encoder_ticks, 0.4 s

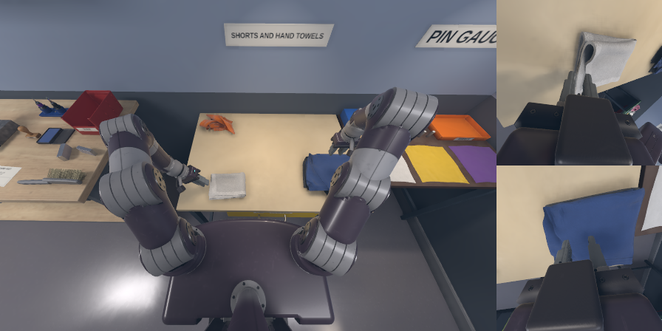R joints 28 52 -17 103 1 35 -29, 482 -415 974, 10 -5 -99, 1 -100 5, 34. L joints 26 40 37 91 52 40 -74, 382 220 848, 1 -56 -83, 0 -83 56, 18. Torso joints 744. Base. Head 0 58. Camera 12 1 1606, 53 0 -85, 0 -100 0
2372,2639,1857,3219,2054,2449,1713,34,2345,2501,2470,3086,2635,2506,1203,18,744,0,0,2048,2047,2707

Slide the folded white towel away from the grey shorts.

2372,2639,1857,3219,2054,2449,1714,34,2274,2406,2462,3175,2602,2387,1300,18,744,0,0,2048,2048,2707
